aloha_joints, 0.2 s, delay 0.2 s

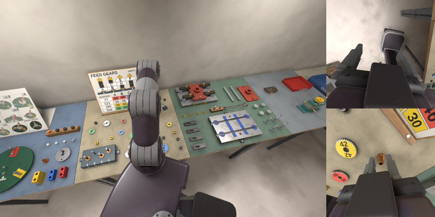R joints 72 42 37 83 0 18 -65, 178 -557 29, 0 0 -100, -13 -99 0, 33. L joints 18 16 6 126 0 33 -18, 356 283 237, 0 0 -100, 0 -100 0, 94. Torso joints 820. Base. Head -72 54. Camera -37 -70 826, 18 -55 -81, -95 -30 0
[0.311, 0.286, 0.097, 2.192, 0.001, 0.568, -0.311, 1.00, 1.261, 0.732, 0.637, 1.455, 0.001, 0.318, -1.131, 0.35, 0.820, 0.000, 0.000, 0.000, -1.263, 0.950]

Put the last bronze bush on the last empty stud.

[0.310, 0.285, 0.097, 2.192, 0.000, 0.568, -0.310, 1.00, 1.262, 0.736, 0.636, 1.452, 0.000, 0.320, -1.130, 0.00, 0.820, 0.000, 0.000, 0.000, -1.262, 0.950]
